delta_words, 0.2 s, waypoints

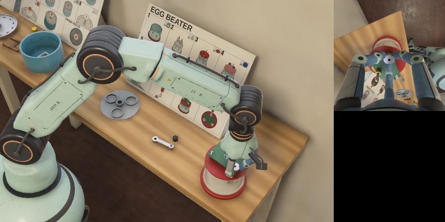R 185 1029 675, 1 100 -1, -100 1 -1, 19, tips 0 -17 145, 15 8 145, -16 8 145. Base. Camera 1170, 0 76 65, 100 0 0

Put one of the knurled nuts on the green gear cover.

R down 1 tipaway 0 close 13t500499500i501500500m499500500 B500500500
